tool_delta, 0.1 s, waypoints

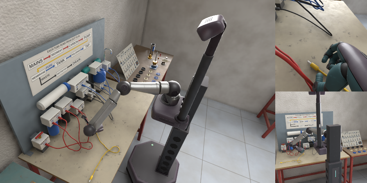R -180 1107 894, -36 87 35, 69 0 72, 16, tips 17 26 106, 17 69 107, 6 44 74, -10 40 67, -22 39 60. Base. Camera 1161, 9 62 78, 99 -14 0

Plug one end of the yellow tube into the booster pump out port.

R499500505500500500499t500499500i500499500m500500500r500500500l500500500 B500500500
